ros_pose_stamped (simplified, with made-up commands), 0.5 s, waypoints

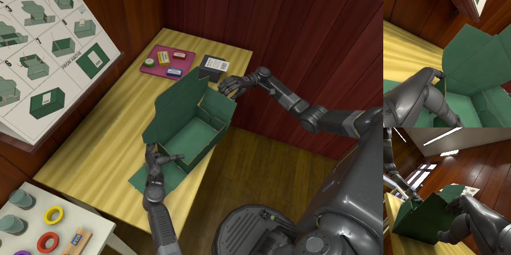R 537 -182 116, 20 83 -52, 11 51 86, 57, tips 15 10 124, 21 83 126, 4 83 125, -12 83 122, -27 86 109. L 562 146 69, 12 -97 -23, -99 -13 7, 96, tips 20 30 115, 21 -104 125, 4 -106 125, -10 -41 66, -21 -39 59. Base. Camera 195 441 852, 38 -45 -81, -73 -68 4
right_pose: {position: {x: 0.5370, y: -0.1822, z: 0.1159}, orientation: {x: 0.098, y: 0.866, z: 0.487, w: 0.060}}
right_gripper: {position: 0.0574}
right_thumb: {thumb_x: 0.0150, thumb_y: 0.0104, thumb_z: 0.1243}
right_index: {index_x: 0.0206, index_y: 0.0827, index_z: 0.1256}
right_middle: {middle_x: 0.0043, middle_y: 0.0828, middle_z: 0.1251}
right_ring: {ring_x: -0.0122, ring_y: 0.0832, ring_z: 0.1219}
right_little: {little_x: -0.0274, little_y: 0.0855, little_z: 0.1094}
left_pose: {position: {x: 0.5619, y: 0.1463, z: 0.0687}, orientation: {x: 0.605, y: -0.499, z: 0.448, w: 0.428}}
left_gripper: {position: 0.0960}
left_thumb: {thumb_x: 0.0196, thumb_y: 0.0298, thumb_z: 0.1149}
left_index: {index_x: 0.0214, index_y: -0.1042, index_z: 0.1248}
left_middle: {middle_x: 0.0043, middle_y: -0.1062, middle_z: 0.1252}
left_ring: {ring_x: -0.0095, ring_y: -0.0406, ring_z: 0.0664}
left_little: {little_x: -0.0211, little_y: -0.0392, little_z: 0.0593}
base: {forward: 0.0000, left: 0.0000, turn_left: 0.000}

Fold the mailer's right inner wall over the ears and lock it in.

right_pose: {position: {x: 0.5500, y: -0.1083, z: 0.1159}, orientation: {x: -0.024, y: 0.912, z: 0.410, w: 0.015}}
right_gripper: {position: 0.0575}
right_thumb: {thumb_x: 0.0150, thumb_y: 0.0103, thumb_z: 0.1243}
right_index: {index_x: 0.0207, index_y: 0.0832, index_z: 0.1256}
right_middle: {middle_x: 0.0042, middle_y: 0.0825, middle_z: 0.1251}
right_ring: {ring_x: -0.0122, ring_y: 0.0835, ring_z: 0.1219}
left_pose: {position: {x: 0.5598, y: 0.1448, z: 0.0623}, orientation: {x: 0.603, y: -0.504, z: 0.450, w: 0.423}}
left_thumb: {thumb_x: 0.0086, thumb_y: 0.0279, thumb_z: 0.1151}
left_index: {index_x: 0.0208, index_y: -0.1014, index_z: 0.1259}
left_middle: {middle_x: 0.0042, middle_y: -0.1059, middle_z: 0.1251}
left_ring: {ring_x: -0.0096, ring_y: -0.0406, ring_z: 0.0666}
left_little: {little_x: -0.0206, little_y: -0.0393, little_z: 0.0584}
base: {forward: 0.0001, left: 0.0000, turn_left: 0.000}
